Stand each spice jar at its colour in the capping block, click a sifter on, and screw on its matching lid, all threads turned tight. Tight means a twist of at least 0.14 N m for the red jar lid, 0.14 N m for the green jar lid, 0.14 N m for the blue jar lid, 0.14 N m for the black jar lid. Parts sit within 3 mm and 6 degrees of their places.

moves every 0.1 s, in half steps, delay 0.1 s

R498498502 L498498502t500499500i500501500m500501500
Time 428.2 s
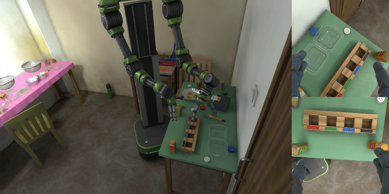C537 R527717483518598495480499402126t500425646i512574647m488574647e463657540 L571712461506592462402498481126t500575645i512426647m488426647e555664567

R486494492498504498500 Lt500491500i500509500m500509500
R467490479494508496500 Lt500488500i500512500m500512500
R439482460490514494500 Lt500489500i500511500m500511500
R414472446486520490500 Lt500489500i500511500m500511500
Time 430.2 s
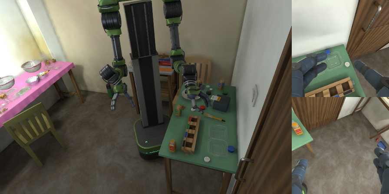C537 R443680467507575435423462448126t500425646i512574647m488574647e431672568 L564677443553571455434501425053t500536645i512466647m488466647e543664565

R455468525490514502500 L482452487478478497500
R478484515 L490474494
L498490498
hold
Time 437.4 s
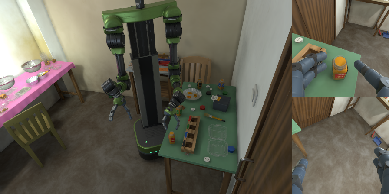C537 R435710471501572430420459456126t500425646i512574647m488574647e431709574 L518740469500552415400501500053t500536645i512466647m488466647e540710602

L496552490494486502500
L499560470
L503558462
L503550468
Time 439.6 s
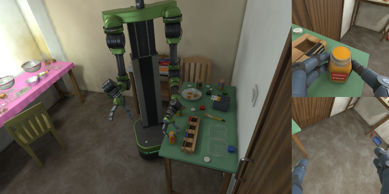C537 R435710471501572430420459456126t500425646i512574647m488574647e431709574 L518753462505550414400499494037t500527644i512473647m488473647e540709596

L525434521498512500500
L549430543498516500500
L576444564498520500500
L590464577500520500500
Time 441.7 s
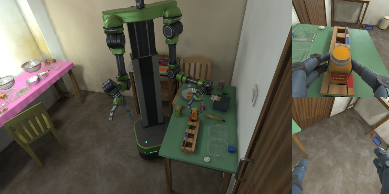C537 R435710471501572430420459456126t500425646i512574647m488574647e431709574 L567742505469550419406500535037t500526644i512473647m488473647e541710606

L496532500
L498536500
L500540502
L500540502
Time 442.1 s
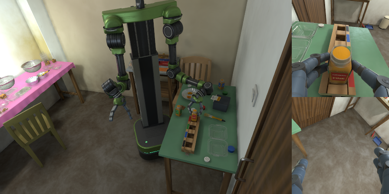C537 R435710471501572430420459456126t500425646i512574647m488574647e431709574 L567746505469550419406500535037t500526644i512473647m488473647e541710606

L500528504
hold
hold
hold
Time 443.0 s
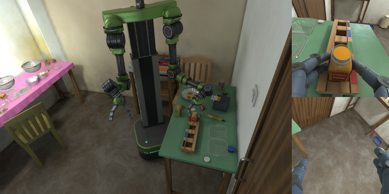C537 R435710471501572430420459456126t500425646i512574647m488574647e431709574 L567752505469550419406500535040t500529645i512472647m488472647e541710605

Lt500502500
Lt500502500
L500494502m500498500
L498474502t500502500i500499500m500499500
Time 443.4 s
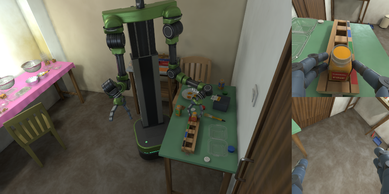C537 R435710471501572430420459456126t500425646i512574647m488574647e431709574 L567752505469550419406500535046t500531645i512468647m488468647e541710605

L496448500
L480420497502496500500
L460408489504490500500
L423422480508476502500
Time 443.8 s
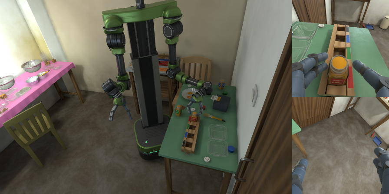C537 R435710471501572430420459456126t500425646i512574647m488574647e431709574 L565743504471551419406499534048t500533645i512468647m488468647e540710606

L391450471514462504500
L371474466516452506500
L365486464518448505500
L365492468518446505500
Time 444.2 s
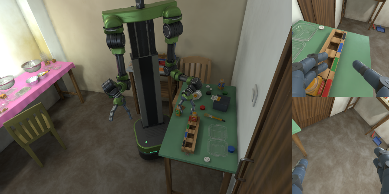C537 R435710471501572430420459456126t500425646i512574647m488574647e431709574 L545734498491559420400496508048t500533645i512468647m488468647e534708621

L367492478518446505500
L386490515516446506500
L414488558514448506500
L457488601514448506500
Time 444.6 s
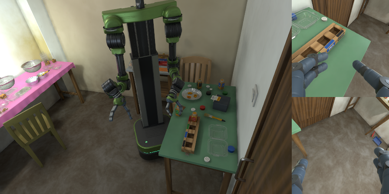C537 R435710471501572430420459456126t500425646i512574647m488574647e431709574 L527734497512567427402495479048t500533645i512468647m488468647e540708626

L493488622516448508500
L520490631518446507500
L528494629518446505500
L530500625518446505500
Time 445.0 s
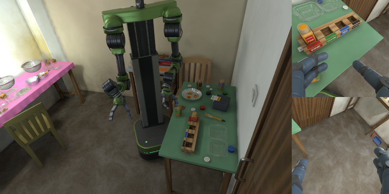C537 R435710471501572430420459456126t500425646i512574647m488574647e431709574 L526732518530575441414495450048t500533645i512468647m488468647e551703639

L527506615518450505500
L522522585514456504500
L513534552510466502500
L507530524506480500500
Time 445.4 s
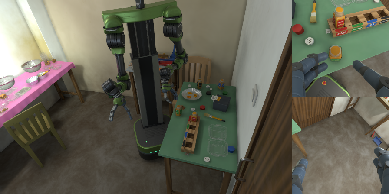C537 R435710471501572430420459456126t500425646i512574647m488574647e431709574 L530735537543581460433499426048t500533645i512468647m488468647e566698643

hold
L500506504
hold
hold
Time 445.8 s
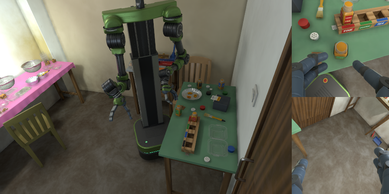C537 R435710471501572430420459456126t500425646i512574647m488574647e431709574 L531737538544582463436500423048t500533645i512468647m488468647e567698643

hold
hold
L506512494t500503501i500497500m500497500
L514528486500498502500
L521544477m500498500
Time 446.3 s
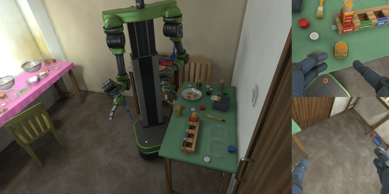C537 R435710471501572430420459456126t500425646i512574647m488574647e431709574 L531738537544582463436500423050t500534645i512467647m488467647e566698643

L525552473i500499500
L527554475
L529552477
L525544481
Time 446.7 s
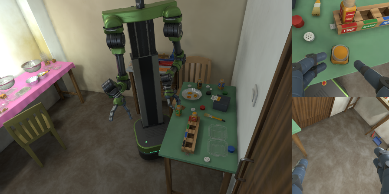C537 R435710471501572430420459456126t500425646i512574647m488574647e431709574 L536748532544582464436500423053t500536646i512465647m488465647e558699645

L520534485
L512520492
L506510496
hold
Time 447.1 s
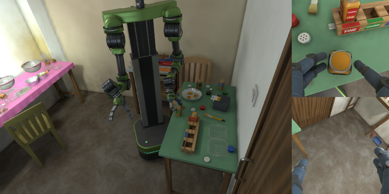C537 R435710471501572430420459456126t500425646i512574647m488574647e431709574 L539753530544582463436500423053t500536646i512465647m488465647e555700645

L500500502
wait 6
Lt500494500i500505500m500505500
hold
L498498502i500505500m500506500
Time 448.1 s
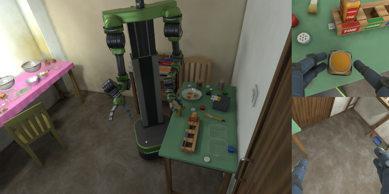C537 R435710471501572430420459456126t500425646i512574647m488574647e431709574 L539753530544582463436500423049t500533646i512467647m488467647e555700645

Lt500494500i500506500m500506500
Lt500494500i500506500m500506500
L500500502t500494500i500506500m500502500
Lt500490497i500507498m500508498
Lt500480492i500515495m500516495
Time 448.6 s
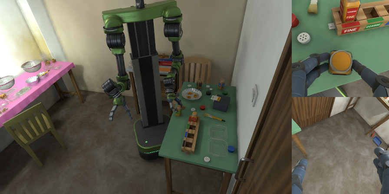C537 R435710471501572430420459456126t500425646i512574647m488574647e431709574 L539753530544582463436500423040t500528646i512471647m488471647e555700645

Lt500473488i500522492m500523492
Lm500522493
L500486502500498500500t500474490i500522493m500523493
L500462502500496500500
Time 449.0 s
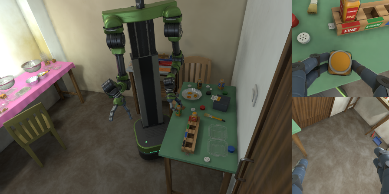C537 R435710471501572430420459456126t500425646i512574647m488574647e431709574 L539753530544582463436500423037t500526645i512472647m488472647e555700645

L502430496500492500500
L504402486500488500500
L513394462500486500500
L526402431500484500500
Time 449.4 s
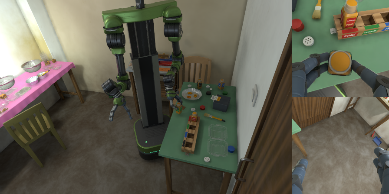C537 R435710471501572430420459456126t500425646i512574647m488574647e431709574 L539741529546582466440500420037t500526645i512472647m488472647e554702641

L539422407500484500500
L545440391500482500500
L549452383500482500500
L551456381500484500500
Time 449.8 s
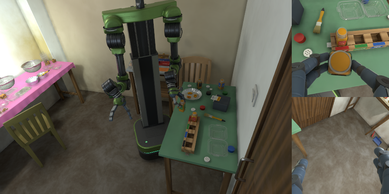C537 R435710471501572430420459456126t500425646i512574647m488574647e431709574 L546729513549582471449500414037t500526645i512472647m488472647e544708622

L551468381500484498500
L549488383498484498500
L541526399498484500500
L530568427498484500500
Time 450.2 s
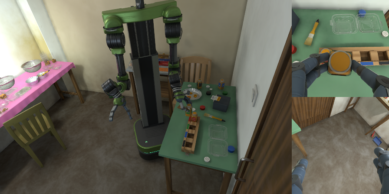C537 R435710471501572430420459456126t500425646i512574647m488574647e431709574 L554724494551582476456501410037t500526645i512472647m488472647e540710604

L517588460500486500500
L506586486498490500500
L500560500498494500500
L498534504
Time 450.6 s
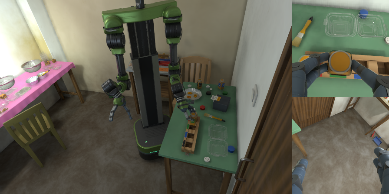C537 R435710471501572430420459456126t500425646i512574647m488574647e431709574 L558738484553582480465500406037t500526645i512472647m488472647e540709597

hold
hold
L500498502
hold
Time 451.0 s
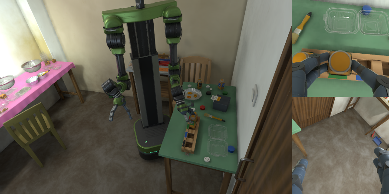C537 R435710471501572430420459456126t500425646i512574647m488574647e431709574 L558741484553582480466500406037t500526645i512472647m488472647e540709597

L500502502
L500514500500500498500
L500526500
L500536500
L500540502
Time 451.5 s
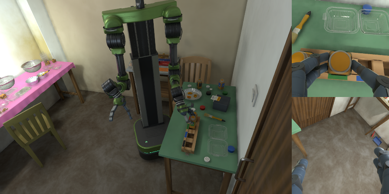C537 R435710471501572430420459456126t500425646i512574647m488574647e431709574 L558743484554582480466500406037t500526645i512472647m488472647e540709597

L500544502
L500536502
L500522502
L500508502
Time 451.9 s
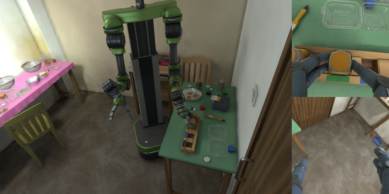C537 R435710471501572430420459456126t500425646i512574647m488574647e431709574 L558751484554582481466500406037t500526645i512472647m488472647e540709598

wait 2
L500502502t500487496i500512497m500512497
L500500502t500501500i500501500m500501500
Lt500501500i500499500m500499500
Lt500502500i500497500m500497500
Lt500503500i500496500m500496500
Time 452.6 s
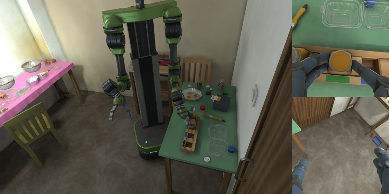C537 R435710471501572430420459456126t500425646i512574647m488574647e431709574 L558751484554582480465500406041t500528645i512470647m488470647e540709598

Lt500503500
Li500498500
L500494502t500503500
L500474502
L500448502500500498500
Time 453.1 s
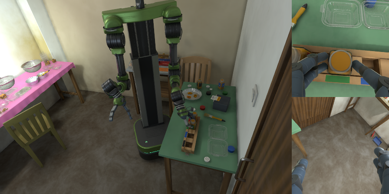C537 R435710471501572430420459456126t500425646i512574647m488574647e431709574 L558751484554582480466500406047t500532645i512467647m488467647e540709598

L500414502498502496500t500501501
L502388506498504496500
L510374516498504496500
L525374529498504496500
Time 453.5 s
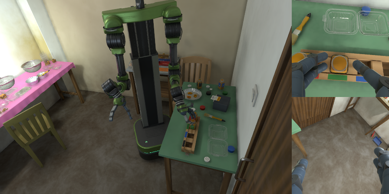C537 R435710471501572430420459456126t500425646i512574647m488574647e431709574 L558739484555581479465500407049t500533645i512467647m488467647e540709597

L545392551498504494500
L566416572498504494500
L583446590498504494500
L591468597
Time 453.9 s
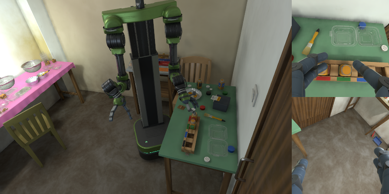C537 R435710471501572430420459456126t500425646i512574647m488574647e431709574 L564720491557579476462500408049t500533646i512467647m488467647e541710600

L595482601498502494500
L595486601498504494500
L595486601498504494500
L593486601498504494500
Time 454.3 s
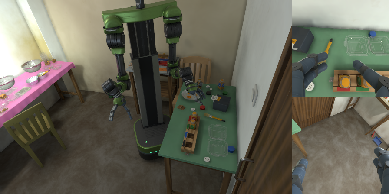C537 R435710471501572430420459456126t500425646i512574647m488574647e431709574 L583715510558577474459499409049t500533646i512467647m488467647e537709618

L593486601498502494500
L593488601498502494500
L595488601498504494500
L595486601498504494500
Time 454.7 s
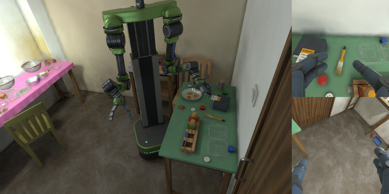C537 R435710471501572430420459456126t500425646i512574647m488574647e431709574 L599713528559575471457499410049t500533646i512467647m488467647e526707623

L595486603498504494500
L595486603498502494500
L595486603498502494500
L595486603500502494500
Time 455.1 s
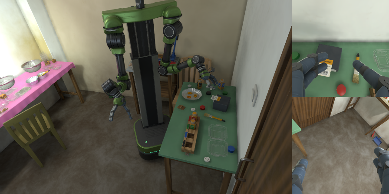C537 R435710471501572430420459456126t500425646i512574647m488574647e431709574 L613711543561573468455499411049t500533646i512467647m488467647e521707618

L595486603500504494500
L597486603500504494500
L597486603498502494500
L595488603498502496500
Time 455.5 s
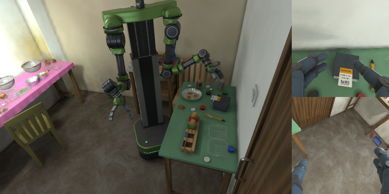C537 R435710471501572430420459456126t500425646i512574647m488574647e431709574 L631708562562570465452499412049t500533646i512467647m488467647e531709606

L593488603498502496500
L593492603500504496500
L591512597500504494500
L583538590
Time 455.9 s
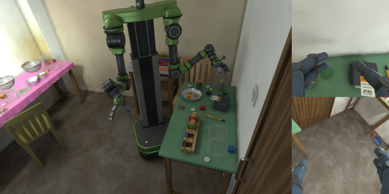C537 R435710471501572430420459456126t500425646i512574647m488574647e431709574 L646707577563568463450499413049t500533646i512467647m488467647e544710606

L562572568498502496500
L539594545498502496500
L519594523498502496500
L504578510500502496500
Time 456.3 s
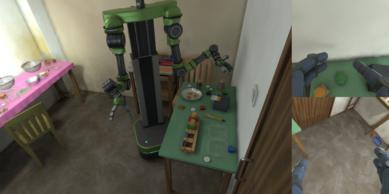C537 R435710471501572430420459456126t500425646i512574647m488574647e431709574 L658717590564566461448499414049t500533646i512467647m488467647e552709608

L498546504
hold
hold
hold
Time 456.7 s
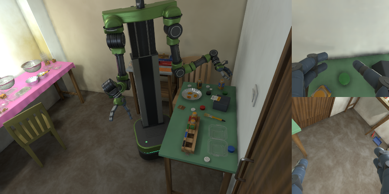C537 R435710471501572430420459456126t500425646i512574647m488574647e431709574 L659727591565565460447500415049t500533646i512467647m488467647e550709608

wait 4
L498498500
hold
hold
L498498502
hold
hold
B503496505
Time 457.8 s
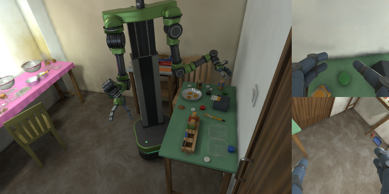C537 R435710471501572430420459456126t500425646i512574647m488574647e431709574 L658727591565565460448500415049t500533646i512467647m488467647e550709608

B508488513
B514479523
B519472531
B524465540
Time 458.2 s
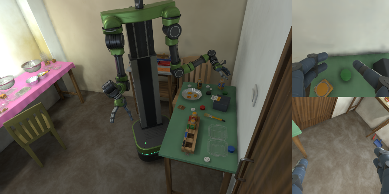C537 R438710465504571430422458453126t500425646i512574647m488574647e429709568 L655728595566565463452500412049t500533646i512467647m488467647e546709607

B529458547
B533453554
B537449558
B540446562
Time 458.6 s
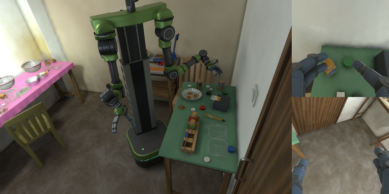C537 R446710440516572432431459440126t500425646i512574647m488574647e420709539 L638727604572565475467500406049t500533646i512467647m488467647e529709597

B541444565
B542443567
B541444566
B540445564
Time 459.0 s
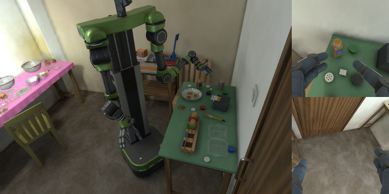C537 R459710416527572436442459429126t500425646i512574647m488574647e416709514 L621727611575565487483500401049t500533646i512467647m488467647e516709588

B538448560
B535451556
B531456550
B526462544
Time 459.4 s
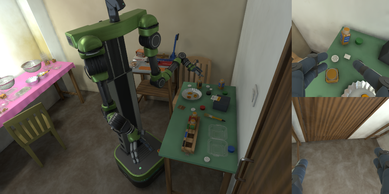C537 R478710392539572442457459420126t500425646i512574647m488574647e418709477 L600727614576565502502500400049t500533646i512467647m488467647e500709570

B522469536
B516477527
B511484517
B505493508
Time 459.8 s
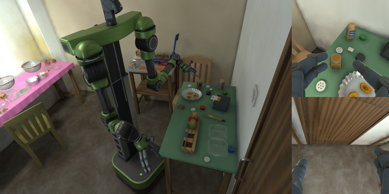C537 R487710383543572446463459416126t500425646i512574647m488574647e421709464 L591727615576565508510500401049t500533646i512467647m488467647e495709563

hold
hold
hold
hold
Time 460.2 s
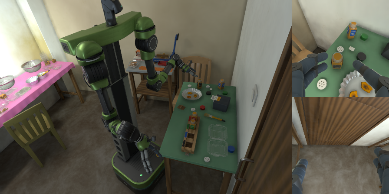C537 R488710384544572446464459416126t500425646i512574647m488574647e422709462 L590727616575565509511500401049t500533646i512467647m488467647e495709562

hold
hold
hold
hold
